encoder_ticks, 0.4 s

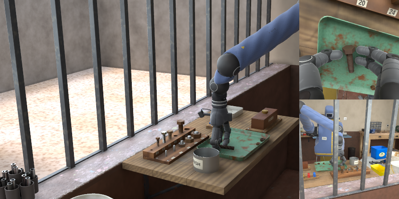R joints 123 2 -119 100 -57 28 -111, 691 156 7, -1 0 -100, 48 -88 0, 32, tips 0 -28 158, 15 26 160, -15 27 160. Torso joints 511. Base. Camera -481 1350 684, 78 -57 -27, -60 -80 -4
3448,2069,689,3188,1404,2365,787,32,0,-28,158,15,26,160,-15,27,160,511,0,0,2048

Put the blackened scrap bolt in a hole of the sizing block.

3446,2069,688,3189,1405,2362,787,21,0,-21,158,15,22,159,-15,22,160,511,0,0,2048
